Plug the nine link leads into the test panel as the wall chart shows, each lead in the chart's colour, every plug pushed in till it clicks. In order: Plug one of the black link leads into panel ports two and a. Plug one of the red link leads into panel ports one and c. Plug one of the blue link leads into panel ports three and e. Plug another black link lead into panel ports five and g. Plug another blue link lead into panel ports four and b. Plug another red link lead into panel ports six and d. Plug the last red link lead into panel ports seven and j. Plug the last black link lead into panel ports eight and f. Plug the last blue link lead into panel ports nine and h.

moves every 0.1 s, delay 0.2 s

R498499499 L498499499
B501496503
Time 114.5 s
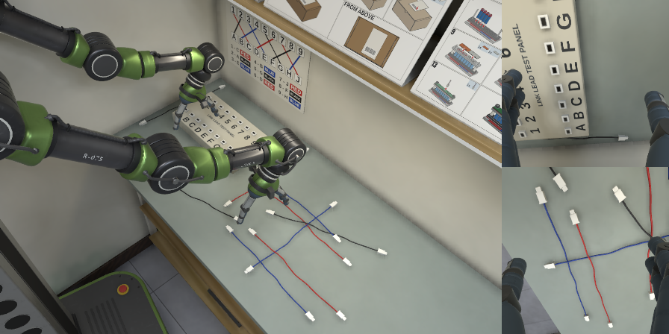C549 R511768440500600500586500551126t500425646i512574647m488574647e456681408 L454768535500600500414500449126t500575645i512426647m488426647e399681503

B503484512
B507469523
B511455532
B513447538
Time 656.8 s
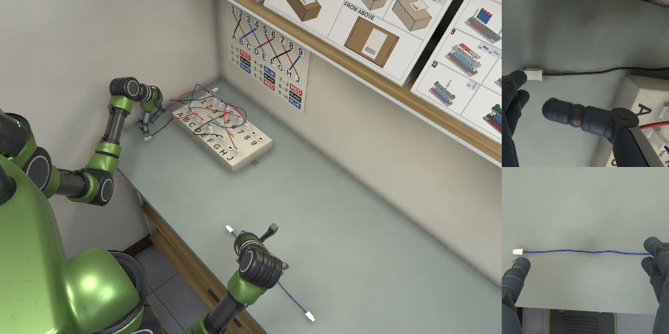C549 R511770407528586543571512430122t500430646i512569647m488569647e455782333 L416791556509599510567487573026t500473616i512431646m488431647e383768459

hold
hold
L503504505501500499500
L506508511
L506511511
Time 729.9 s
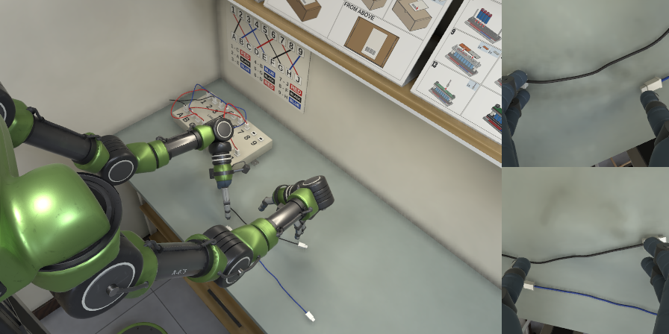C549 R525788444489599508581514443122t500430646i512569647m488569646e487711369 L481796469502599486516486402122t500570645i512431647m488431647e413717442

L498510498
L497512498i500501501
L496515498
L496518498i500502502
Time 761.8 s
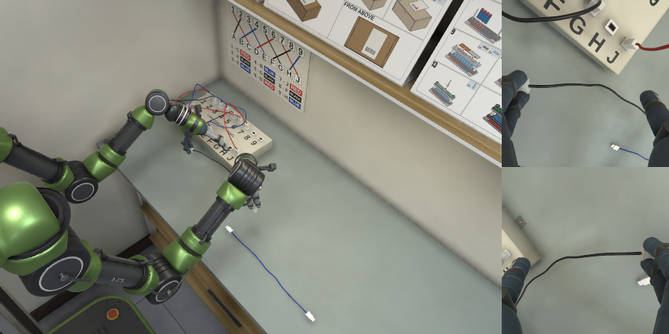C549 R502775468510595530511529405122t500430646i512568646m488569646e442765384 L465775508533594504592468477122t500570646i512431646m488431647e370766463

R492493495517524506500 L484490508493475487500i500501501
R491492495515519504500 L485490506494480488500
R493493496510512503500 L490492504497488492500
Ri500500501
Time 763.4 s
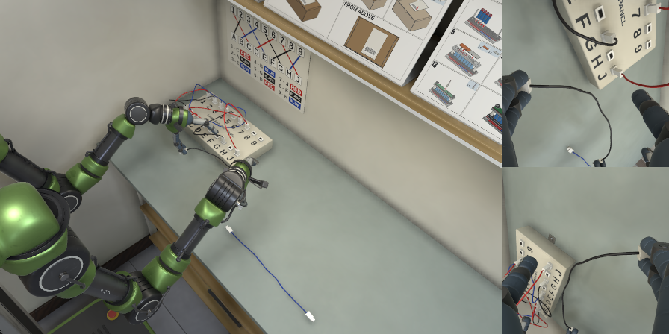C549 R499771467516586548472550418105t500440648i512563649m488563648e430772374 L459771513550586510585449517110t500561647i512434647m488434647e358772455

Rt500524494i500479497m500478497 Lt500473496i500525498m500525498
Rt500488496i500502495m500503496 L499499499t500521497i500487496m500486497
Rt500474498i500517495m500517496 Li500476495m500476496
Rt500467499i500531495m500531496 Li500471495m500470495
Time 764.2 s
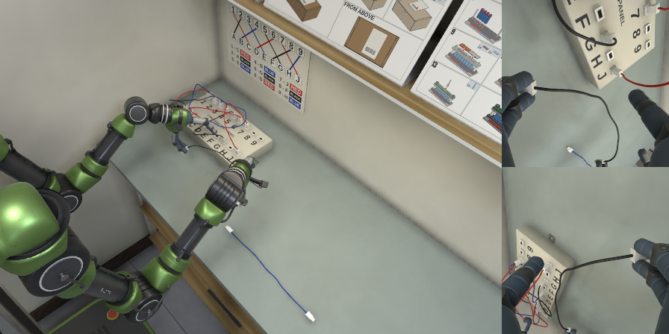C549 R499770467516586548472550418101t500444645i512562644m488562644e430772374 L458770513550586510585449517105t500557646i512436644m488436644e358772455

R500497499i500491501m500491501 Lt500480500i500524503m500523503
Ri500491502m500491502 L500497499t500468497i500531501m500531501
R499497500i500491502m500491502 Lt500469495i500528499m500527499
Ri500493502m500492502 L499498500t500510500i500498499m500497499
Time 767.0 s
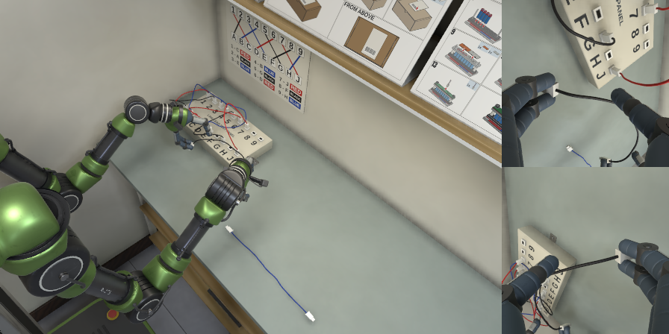C549 R499769467516586548472550418063t500462645i512543647m488543647e430772374 L459769513550586510585449517060t500537645i512460646m488460647e358772456

Ri500496499m500495499 Li500503500m500503500
Ri500496500 Li500503500
hold
L499498499m500501500
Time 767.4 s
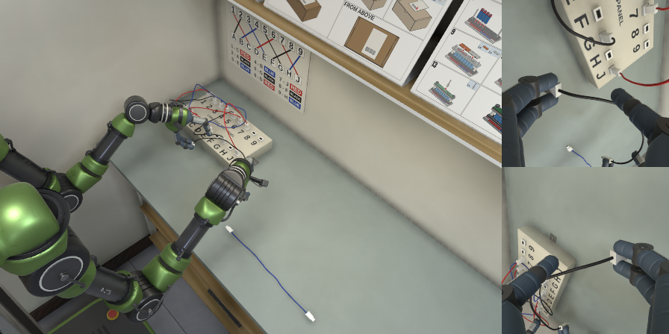C549 R499769467516586548472550418058t500462645i512537646m488537646e430772374 L459769513550586510585449517057t500537645i512463647m488463647e358772456

hold
R500498499 L499497499
Ri500500501
Ri500501501
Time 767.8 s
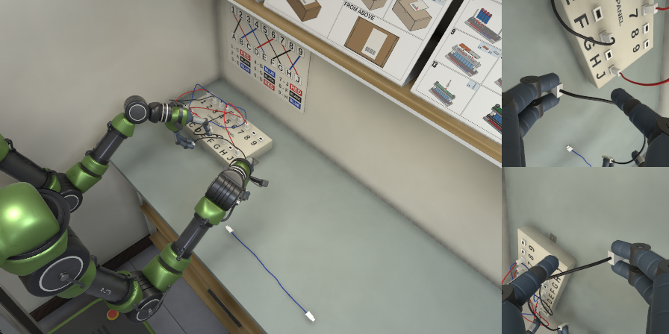C549 R499769467516586548472550418056t500462645i512535646m488536646e430772374 L458769513550586510585449517056t500537645i512464647m488464647e358772456

Rm500500501
R499499500
Ri500501500m500501501
Lm500499499
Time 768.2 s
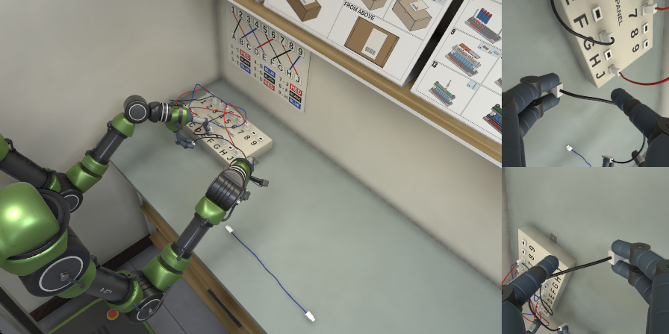C549 R499769467516586548472550418057t500462645i512536647m488536647e431772374 L458769513550586510585449517055t500537645i512464647m488464647e358772456

R499499499 L500499500
Rt500505500i500499499m500499499 Lt500495501m500500499
Lt500495500m500500501
L499499499t500495500m500500501
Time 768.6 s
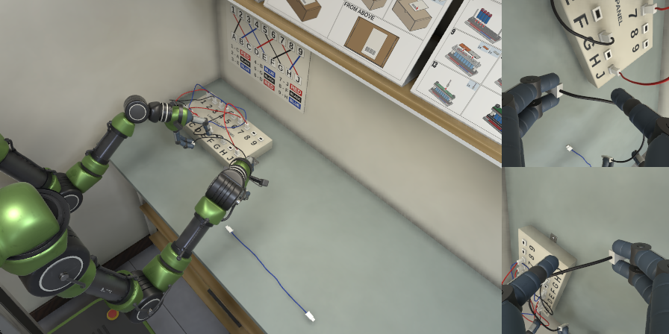C549 R499769467516586548472550418057t500462645i512537647m488537647e431772374 L459769513550586510585449517056t500537645i512464647m488464646e358772456

Rt500505500 Lt500495500
Rt500504500 Lt500495499i500504499m500504499
R499498500i500497500m500497500 Lt500485496i500513498m500512498
Rt500513496i500488498m500488498 Lt500473489i500524494m500523494
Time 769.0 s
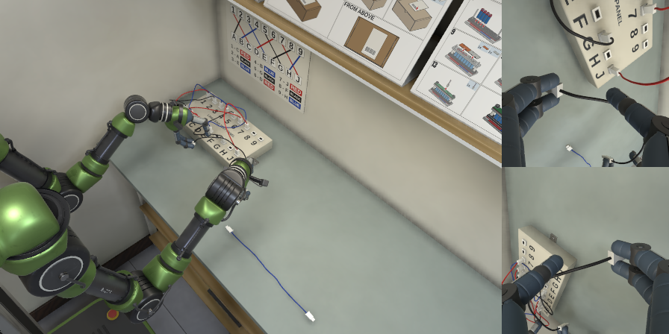C549 R499769467516586548472550418050t500468645i512536646m488536646e431772374 L459769513550586510585449517049t500531646i512464647m488464647e358772456

Rt500526491i500477495m500477495 Lt500468485i500528492m500528492
Rt500532486i500472492m500472492 Lt500478491i500521494m500521494
Rt500522491i500479494m500479494 Lt500523509i500488505m500488505
Rt500480508i500513505m500512505 Lt500533512i500482506m500482506
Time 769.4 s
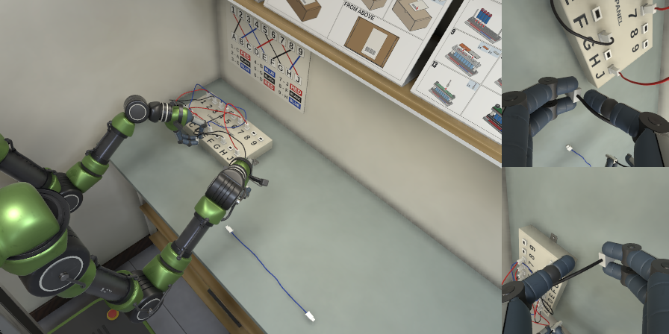C549 R499769467516586548472550418018t500486640i512521644m488521644e431772375 L459769513550586510585449517000t500504635i512487642m488486641e358772456

Rt500471510i500520506m500519506 Lt500535510i500480505m500480505
Rt500467510i500522506m500521506 Lt500512502i500486502m500486502
Rt500487503i500515503m500515503 Lt500498499i500492501m500492501
Rt500499500i500509501m500509501 Lt500493499i500497500
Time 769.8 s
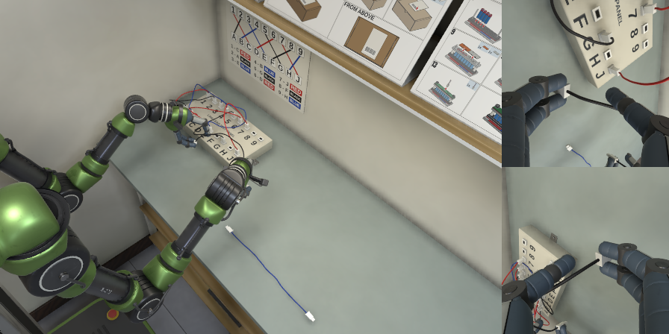C549 R499768467516586548472550418034t500475645i512526647m488526647e431772375 L459769513550586510585449517048t500535647i512470648m488470647e358772456

Rt500505499i500504500m500504500 Lt500495499i500501500m500500501
Ri500500499m500500499 Lt500497500i500503500m500503500
Ri500497499m500497499 Li500504499m500504500
Rt500501500i500495499m500495499 Li500505499m500505499
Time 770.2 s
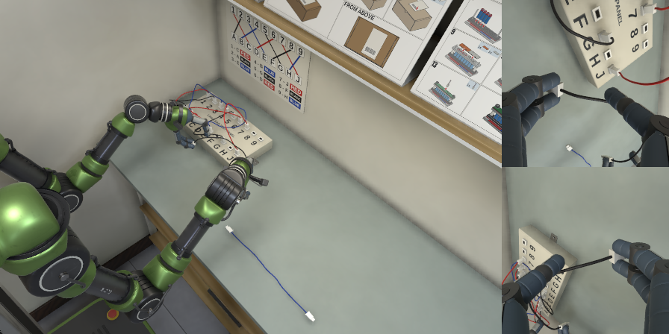C549 R499768467516586548472550418051t500469646i512537648m488537648e431772375 L459769513550586510585449517047t500529646i512465648m488465648e358772456

Rt500501500i500494499m500494499 Li500505499m500505499
Ri500494499m500494499 Li500505499m500505499
Ri500494499m500494499 Li500505499m500504499
Rm500495499 Li500504499m500504499
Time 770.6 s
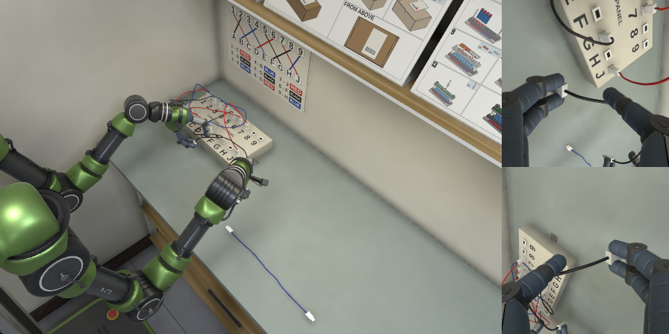C549 R499768467516586548472550418044t500471646i512532647m488532647e431772375 L459769513550586510585449517041t500528646i512470647m488470647e358772456

Ri500496499 L499498500i500503499
Lm500502499
R499498499m500498500
Rm500499500 L500498499
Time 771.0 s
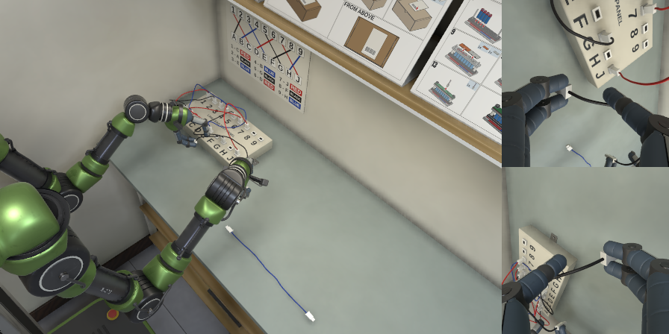C549 R499768467516586548472550418039t500471646i512527646m488527646e431772375 L459769513550586510585449517037t500528646i512474646m488474646e358772456

Lm500499500
Ri500500501
Ri500501501m500501500 L499499499i500500501
Li500499501m500499501
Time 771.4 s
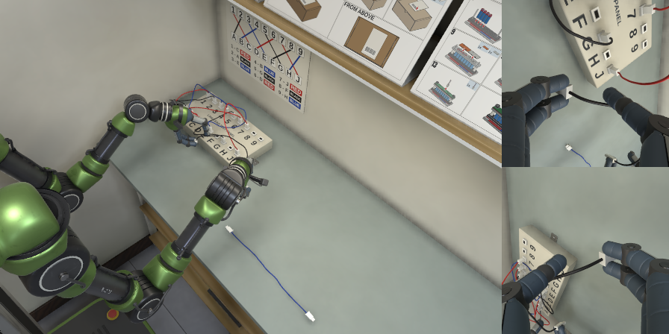C549 R499768467516586548472550418038t500471646i512526646m488526646e431772375 L459768513550586510585449517036t500528646i512475646m488475646e359772456

hold
Ri500501500 Lm500499501
Lm500499500
Ri500501500m500501501
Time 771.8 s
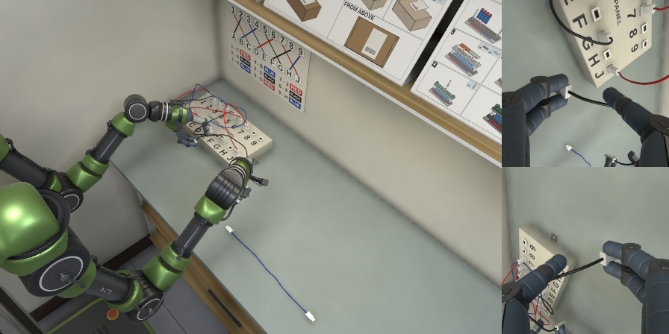C549 R499768467516586548472550418039t500471646i512527647m488527646e431772375 L459768513550586510585449517037t500528646i512474647m488473647e359772456

R501496496502499498500i500501500 L501497495501502498500
R502491490506497494500 L504493487504507494500
R504486483512494489500 L508488477507513489500i500499499
R505482477517492485500 L513484469509517484500
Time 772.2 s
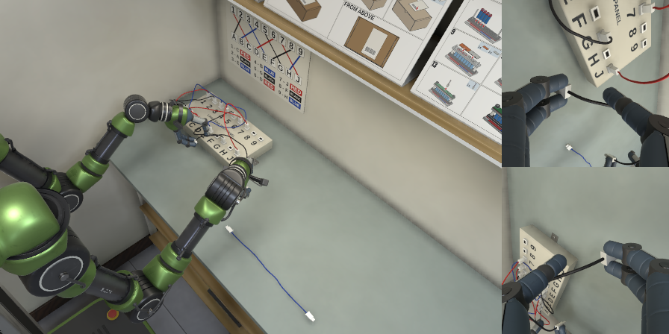C549 R500768467517586548473551419040t500471646i512528647m488528647e431772374 L459768512551586510584449516038t500528646i512473647m488473647e359772456

R507480474522493483500 L515482466510518480500
R509480474524496482500 L516483468509516478500
R512482475526502483500 L516485473507513476500
R514483477527508485500m500500499 L517486478505508475500
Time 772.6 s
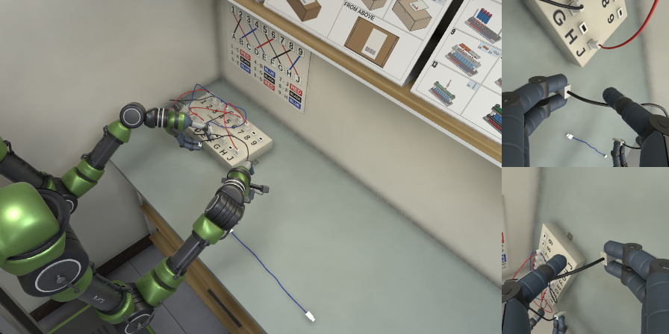C549 R502762460525572565489569429040t500471646i512528647m488528647e426774367 L464763503566575507575434495038t500528646i512473646m488473647e355773452

R519484479527515489500 L519488482503503474500i500501500
R523485481525521494500 L523489486500497474500
R527488485522526500500 L526492491497492477500
R528491489519528504500m500499500 L528494496494489482500
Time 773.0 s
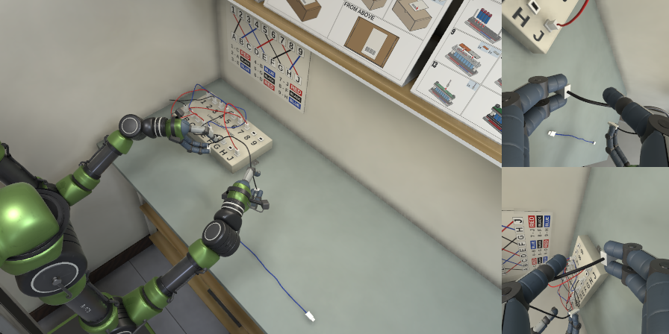C549 R507756454541544580496588453040t500471646i512528647m488528646e416776358 L470758495585553505553417484038t500528646i512473646m488473647e350775448

R527494492516529507500 L528496499492487488500
R525494494514529509500 L528498501491486492500i500501501
R523495495513529510500i500500499 L528498503490484495500
R522495496513528510500 L528499505489481496500m500501500
